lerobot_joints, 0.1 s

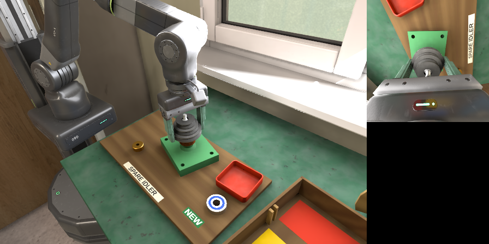R joints -12 44 66 0 70 -148, 647 61 91, 0 0 -100, -33 -94 0, 77. Torso joints 320. Camera 983 -280 482, -57 56 -60, 75 66 -9
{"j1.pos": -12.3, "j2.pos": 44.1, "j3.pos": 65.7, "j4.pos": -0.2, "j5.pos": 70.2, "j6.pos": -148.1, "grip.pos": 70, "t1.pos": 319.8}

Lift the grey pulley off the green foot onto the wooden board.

{"j1.pos": -12.3, "j2.pos": 43.5, "j3.pos": 65.3, "j4.pos": -0.2, "j5.pos": 71.2, "j6.pos": -148.0, "grip.pos": 61, "t1.pos": 319.9}
